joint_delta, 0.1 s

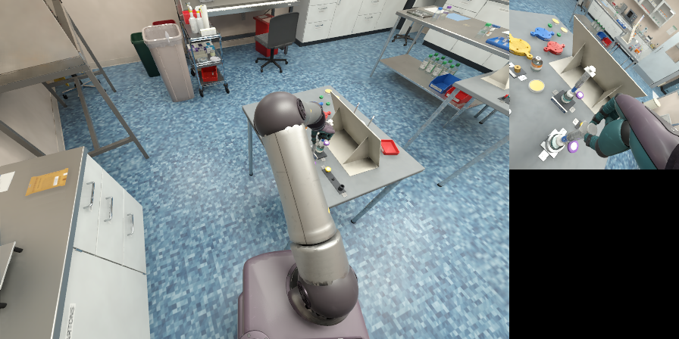R joints -19 53 -42 84 5 29 51, 646 -158 1106, -2 0 -100, 52 -86 -1, 3, tips 16 33 124, 16 58 125, 7 45 63, -10 43 56, -22 42 51. Torso joints 871. Base. Camera 17 151 1748, 59 -2 -80, -4 -100 0

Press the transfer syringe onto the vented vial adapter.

R502508502501502492503497t501514495i502488496m500500500r500500500l500500500 B500500500
